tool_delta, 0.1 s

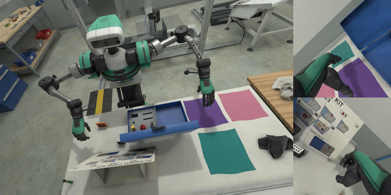R -496 774 348, -1 100 0, 1 0 -100, 33, tips 15 22 125, 21 70 125, 4 71 126, -12 72 121, -27 74 110. L 254 733 529, 0 100 0, -13 1 99, 96, tips 15 12 123, 21 -106 124, 4 -106 125, -13 -107 122, -28 -104 102. Base. Camera 1781, -11 78 61, 99 14 0

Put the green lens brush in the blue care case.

R464523501500500504499t500500500i500500500m500500500r500500500l500500500 L500500500500500500500 B500500500
